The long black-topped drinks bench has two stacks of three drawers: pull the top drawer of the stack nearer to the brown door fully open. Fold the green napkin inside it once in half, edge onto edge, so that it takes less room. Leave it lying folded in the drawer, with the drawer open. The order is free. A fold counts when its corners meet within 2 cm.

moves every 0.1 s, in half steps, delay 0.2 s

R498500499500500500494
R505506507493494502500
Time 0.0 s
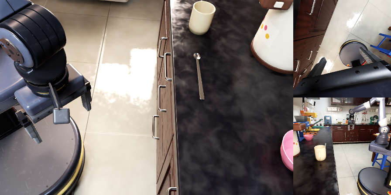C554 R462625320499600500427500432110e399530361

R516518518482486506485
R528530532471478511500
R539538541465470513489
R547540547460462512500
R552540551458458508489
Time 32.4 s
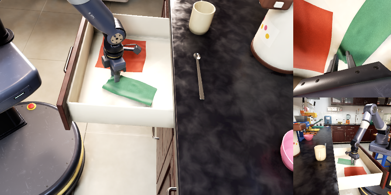C554 R482700417500600500543500410026e447566403

R498454499
R498454499
R498470499
hold
hold
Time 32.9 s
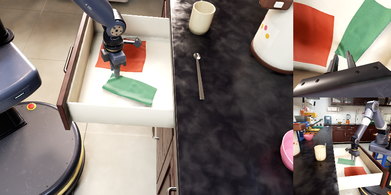C554 R482690417500600500543500410026e442559401

hold
R496474499500500500512
R494448501500500500533
R493426499
R491412498500500500540
R490406500
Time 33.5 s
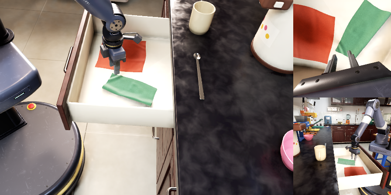C554 R481683417500600500543500410045e436553399

R490404500500500500540
R490406500500500500533
R490410500500500500534
R493426499
R496448499
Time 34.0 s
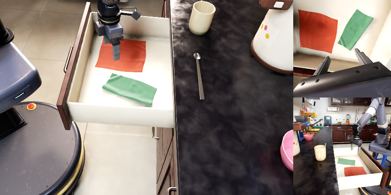C554 R479658417500600500543500410090e421540393

R497474500
R498490499
hold
hold
hold
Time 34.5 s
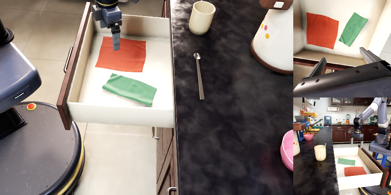C554 R478648417500600500543500410110e417537392

hold
hold
hold
hold
hold
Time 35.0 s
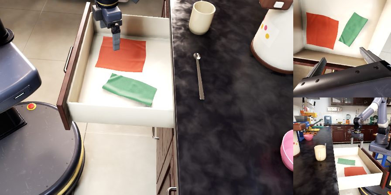C554 R478648417500600500543500410110e417537392

hold
hold
hold
hold
hold
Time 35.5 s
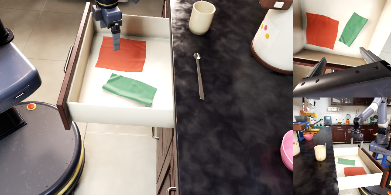C554 R478649417500600500543500410110e417537392

done
